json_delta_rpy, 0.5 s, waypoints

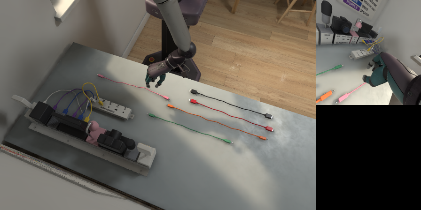R 493 85 892, 25 -14 -96, 54 -80 26, 12, tips 15 28 125, 15 66 125, 6 43 74, -10 41 66, -21 39 59. Base. Camera 969 316 1797, -39 -17 -90, -37 93 -1

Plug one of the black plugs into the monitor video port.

{"arm": {"position": {"x": -35.6, "y": 83.2, "z": -11.6}, "rotation": {"roll": 9.3, "pitch": -7.8, "yaw": -51.6}, "index": {"index_x": 0.0, "index_y": 0.2, "index_z": -0.1}, "middle": {"middle_x": -0.1, "middle_y": 0.1, "middle_z": 0.2}, "ring": {"ring_x": 0.0, "ring_y": 0.1, "ring_z": 0.2}, "little": {"little_x": 0.2, "little_y": 0.1, "little_z": -0.2}}, "base": {"forward": 0.1, "left": 0.1, "turn_left": 0.0}}
